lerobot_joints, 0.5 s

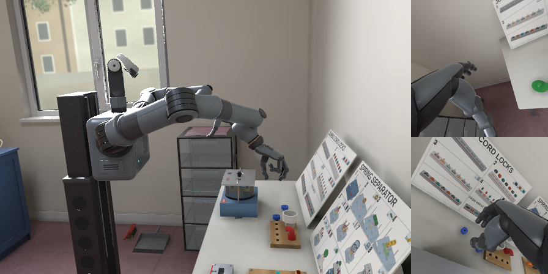R joints 108 47 -106 82 -102 59 -104, 650 -66 138, 2 -3 -100, 98 -21 2, 36, tips 17 20 124, 26 73 125, 6 73 125, -13 40 66. L joints 125 119 -116 127 -103 67 -131, 461 330 213, 1 0 -100, -96 -28 -1, 96, tips 17 32 109, 31 -126 110, 6 -127 111, -20 -126 107. Torso joints 580. Base. Camera 479 -1294 573, -7 97 -22, 100 6 -5
{"right_j1.pos": 108.2, "right_j2.pos": 46.7, "right_j3.pos": -105.7, "right_j4.pos": 82.5, "right_j5.pos": -101.7, "right_j6.pos": 59.4, "right_j7.pos": -103.6, "right_grip.pos": 38, "right_thumb_x.pos": 16.6, "right_thumb_y.pos": 20.0, "right_thumb_z.pos": 123.6, "right_index_x.pos": 25.9, "right_index_y.pos": 73.0, "right_index_z.pos": 124.6, "right_middle_x.pos": 5.6, "right_middle_y.pos": 73.1, "right_middle_z.pos": 124.7, "right_ring_x.pos": -13.1, "right_ring_y.pos": 40.4, "right_ring_z.pos": 66.3, "left_j1.pos": 124.6, "left_j2.pos": 119.5, "left_j3.pos": -115.5, "left_j4.pos": 126.7, "left_j5.pos": -102.7, "left_j6.pos": 67.1, "left_j7.pos": -130.7, "left_grip.pos": 100, "left_thumb_x.pos": 17.1, "left_thumb_y.pos": 32.0, "left_thumb_z.pos": 109.4, "left_index_x.pos": 31.3, "left_index_y.pos": -125.7, "left_index_z.pos": 110.3, "left_middle_x.pos": 5.6, "left_middle_y.pos": -126.9, "left_middle_z.pos": 111.2, "left_ring_x.pos": -20.0, "left_ring_y.pos": -126.4, "left_ring_z.pos": 107.5, "t1.pos": 579.9, "forward.pos": 0.0, "left.pos": 0.0, "turn_left.pos": 0.0}

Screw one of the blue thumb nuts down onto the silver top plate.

{"right_j1.pos": 97.1, "right_j2.pos": 41.0, "right_j3.pos": -106.0, "right_j4.pos": 70.0, "right_j5.pos": -103.1, "right_j6.pos": 47.8, "right_j7.pos": -112.3, "right_grip.pos": 38, "right_thumb_x.pos": 16.4, "right_thumb_y.pos": 19.9, "right_thumb_z.pos": 123.3, "right_index_x.pos": 25.4, "right_index_y.pos": 73.1, "right_index_z.pos": 124.6, "right_middle_x.pos": 5.6, "right_middle_y.pos": 73.2, "right_middle_z.pos": 124.7, "right_ring_x.pos": -13.3, "right_ring_y.pos": 40.6, "right_ring_z.pos": 66.2, "left_j1.pos": 124.5, "left_j2.pos": 119.6, "left_j3.pos": -115.5, "left_j4.pos": 126.8, "left_j5.pos": -102.6, "left_j6.pos": 67.0, "left_j7.pos": -130.8, "left_grip.pos": 100, "left_thumb_x.pos": 17.0, "left_thumb_y.pos": 32.4, "left_thumb_z.pos": 109.7, "left_index_x.pos": 31.0, "left_index_y.pos": -125.4, "left_index_z.pos": 110.3, "left_middle_x.pos": 5.6, "left_middle_y.pos": -126.6, "left_middle_z.pos": 111.5, "left_ring_x.pos": -20.3, "left_ring_y.pos": -126.4, "left_ring_z.pos": 107.4, "t1.pos": 579.9, "forward.pos": 0.0, "left.pos": 0.0, "turn_left.pos": 0.0}
